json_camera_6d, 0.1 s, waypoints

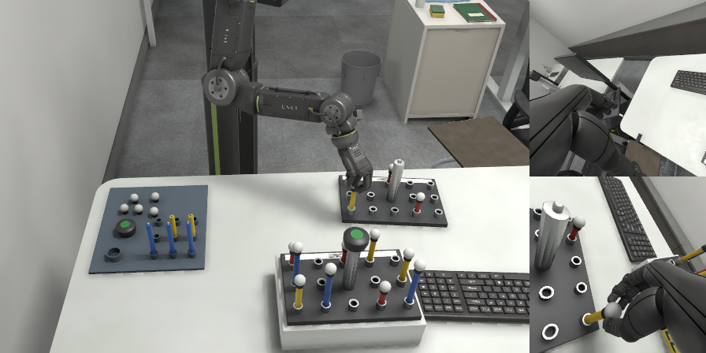R 226 18 1300, -7 70 72, 62 59 -52, 16, tips 11 25 104, 20 53 105, 4 54 104, -8 37 47, -18 35 43. L 462 -475 1101, -1 76 65, -89 -30 34, 81, tips 13 10 103, 18 -89 104, 3 -90 105, -11 -90 102, -24 -88 86. Base. Camera 957, 1 -76 -64
{"right": {"position": [0.226, 0.018, 1.300], "rotation": [0.784, -0.406, 0.469, 0.617, 0.592, -0.518], "gripper": 0.016, "thumb": [0.011, 0.025, 0.104], "index": [0.020, 0.053, 0.105], "middle": [0.004, 0.054, 0.104], "ring": [-0.008, 0.037, 0.047], "little": [-0.018, 0.035, 0.043]}, "left": {"position": [0.462, -0.475, 1.101], "rotation": [-0.456, 0.573, -0.681, -0.890, -0.300, 0.344], "gripper": 0.081, "thumb": [0.013, 0.010, 0.103], "index": [0.018, -0.089, 0.104], "middle": [0.003, -0.090, 0.105], "ring": [-0.011, -0.090, 0.102], "little": [-0.024, -0.088, 0.086]}, "base": [0.000, 0.000, 0.000]}

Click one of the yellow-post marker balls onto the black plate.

{"right": {"position": [0.225, 0.018, 1.300], "rotation": [0.783, -0.407, 0.470, 0.618, 0.589, -0.520], "gripper": 0.030, "thumb": [0.012, 0.017, 0.104], "index": [0.020, 0.061, 0.105], "middle": [0.004, 0.061, 0.104], "ring": [-0.008, 0.036, 0.049], "little": [-0.018, 0.035, 0.044]}, "left": {"position": [0.462, -0.475, 1.101], "rotation": [-0.456, 0.572, -0.681, -0.890, -0.299, 0.344], "gripper": 0.081, "thumb": [0.013, 0.010, 0.103], "index": [0.018, -0.089, 0.104], "middle": [0.003, -0.090, 0.105], "ring": [-0.011, -0.090, 0.102], "little": [-0.024, -0.088, 0.086]}, "base": [0.000, 0.000, 0.001]}
